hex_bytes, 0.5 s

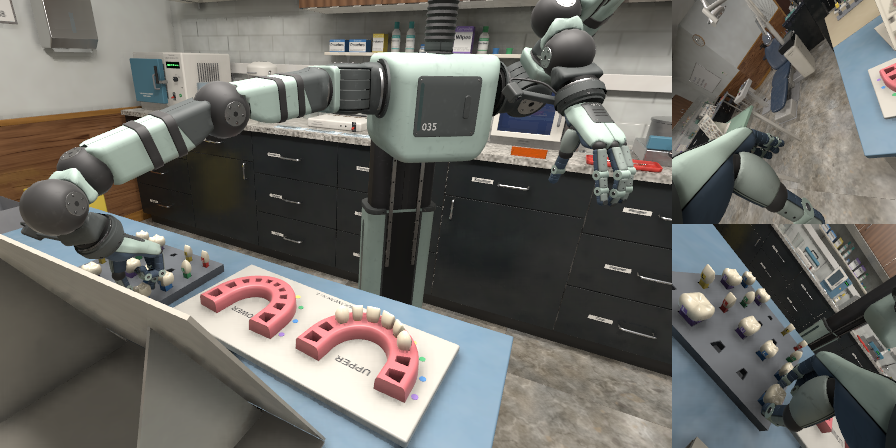R -312 353 548, 0 100 1, 48 0 88, 12, tips 13 21 105, 13 56 106, 5 37 62, -9 34 55. L 354 165 541, 0 100 0, -20 0 98, 81, tips 13 10 103, 18 -89 104, 3 -89 105, -11 -90 102. Base. Camera 395, 1 39 92, 100 -2 0

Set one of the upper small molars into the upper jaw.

7ED8086E17F9801872FFF80E8727E880E7967E48018027C98008017D5800800800800800800000800800800800800800800800800800800800800800800
